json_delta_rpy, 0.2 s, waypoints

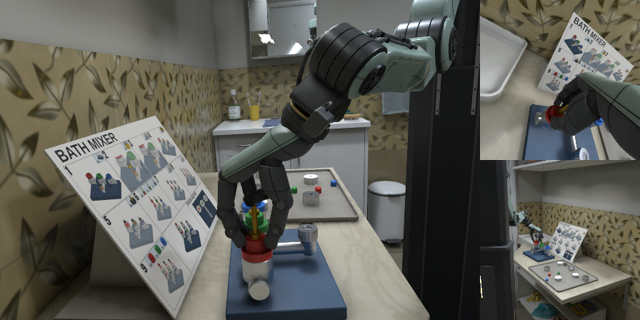R 750 -135 119, 0 0 -100, 22 -98 0, 24, tips 20 34 149, 30 78 150, 8 77 150, -14 52 67. Base. Camera 1104 140 337, -75 -62 -23, -63 78 -7

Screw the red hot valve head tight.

{"arm": {"position": {"x": 0.0, "y": -0.1, "z": 0.7}, "rotation": {"roll": -0.1, "pitch": 0.2, "yaw": -8.8}, "grip": 0.07, "thumb": {"thumb_x": 0.8, "thumb_y": 7.1, "thumb_z": -2.0}, "index": {"index_x": -0.8, "index_y": -4.9, "index_z": -1.2}, "middle": {"middle_x": 0.1, "middle_y": -4.4, "middle_z": -1.5}, "ring": {"ring_x": 0.0, "ring_y": 0.1, "ring_z": 0.0}}}
